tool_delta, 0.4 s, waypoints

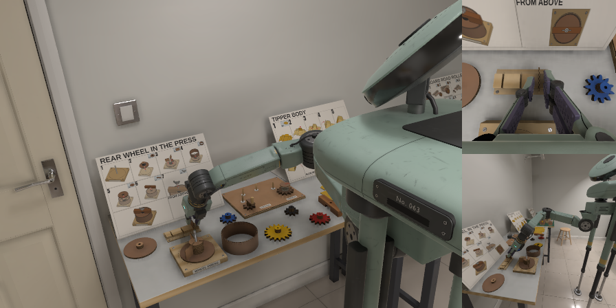R -193 691 1111, -26 81 53, 90 0 44, 17. Base. Camera 743, -3 38 92, 100 8 0

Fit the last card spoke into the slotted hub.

R495500506500500500483 B500500500
